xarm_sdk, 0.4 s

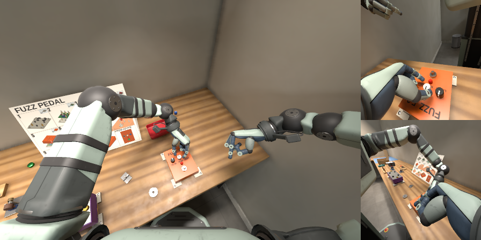R 311 -163 232, -63 44 -64, 58 82 0, 0, tips 18 37 68, 15 40 105, 5 37 62, -8 33 56. L 386 2 75, -54 16 -82, 30 95 -1, 15, tips 13 -20 104, 13 -58 105, 5 -37 62, -8 -34 56. Base. Head 0 52. Camera 131 -2 645, 62 0 -79, 0 -100 0
right.set_servo_cartesian([311.2, -162.7, 231.7, -179.8, -50.0, 144.7])
right.set_gripper_position(0)
right.move_thumb(17.9, 37.1, 67.8)
right.move_index(14.6, 40.0, 104.6)
right.move_middle(5.2, 36.6, 62.3)
right.move_ring(-8.4, 33.4, 55.9)
left.set_servo_cartesian([385.6, 2.4, 75.0, -179.1, -34.6, 162.0])
left.set_gripper_position(158)
left.move_thumb(12.6, -20.1, 104.5)
left.move_index(13.1, -58.4, 105.4)
left.move_middle(5.3, -36.9, 61.9)
left.move_ring(-8.2, -33.8, 55.5)
base.move(0.0, 0.0, 0.0)
head.move(0.0, 51.5)

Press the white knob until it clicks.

right.set_servo_cartesian([311.0, -162.7, 231.7, -179.8, -49.9, 144.7])
right.move_thumb(18.4, 37.5, 67.2)
right.move_index(14.5, 39.9, 104.9)
right.move_middle(5.1, 36.4, 62.8)
right.move_ring(-8.7, 33.0, 56.6)
left.set_servo_cartesian([384.7, 4.3, 82.4, -176.5, -24.0, 162.4])
left.set_gripper_position(159)
left.move_thumb(12.2, -20.5, 104.5)
left.move_middle(5.1, -37.0, 61.8)
left.move_ring(-8.2, -33.7, 55.1)
base.move(-0.1, 0.1, 0.0)
head.move(-0.1, 51.5)
